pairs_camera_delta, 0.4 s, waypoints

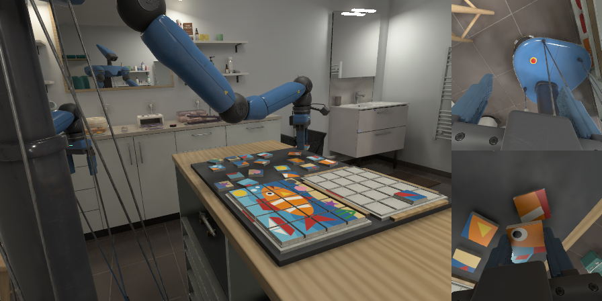R 303 -24 1006, 8 97 25, 45 -26 85, 47. L -555 79 982, 6 97 25, 97 1 -25, 94. Base. Camera 1172, -6 -97 -25

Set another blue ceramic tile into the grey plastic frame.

R: position x=+12 y=+24 z=-98 rotation rx=+3.1 ry=+44.4 rz=+9.9 grip=-11 | L: position x=+0 y=+0 z=+0 | base forward=+0 left=+0 turn_left=+0.0
